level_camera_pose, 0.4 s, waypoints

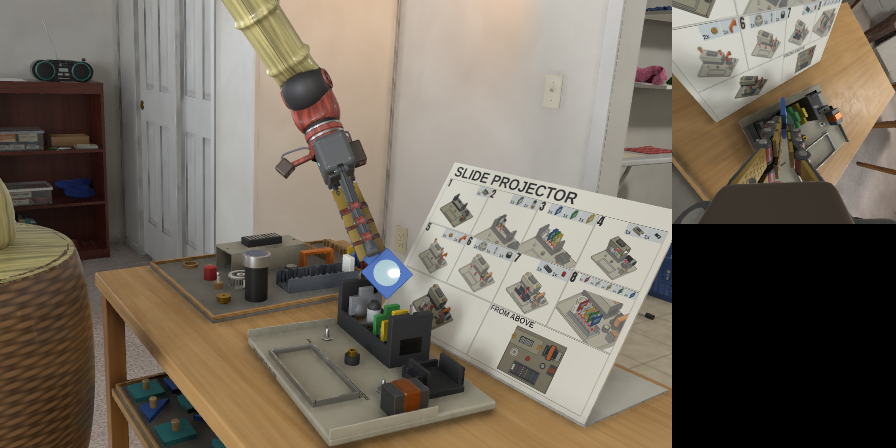R 64 279 978, 40 82 -40, -2 -43 -90, 7. Base. Camera 435, 1 24 97, 100 -5 0
R516570494540582460498457410007 B500500500

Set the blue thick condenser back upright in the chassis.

R521570489503595470525470408000
